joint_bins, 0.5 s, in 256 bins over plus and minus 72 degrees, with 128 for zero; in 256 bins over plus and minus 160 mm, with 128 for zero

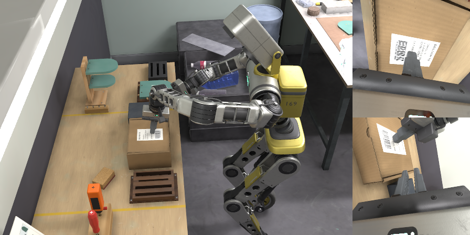R joints 47 26 -56 126 15 -67 144, 480 21 170, 78 53 -34, 37 5 93, 14. L joints 115 28 -120 90 102 -68 -26, 525 142 117, 21 3 -98, 97 12 21, 0. Torso joints 353. Base. Camera 277 1446 1277, 8 -77 -64, -100 -7 -4

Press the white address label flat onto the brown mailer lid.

128 128 128 128 128 128 128 33 127 131 127 139 122 131 137 1 128 128 128 128
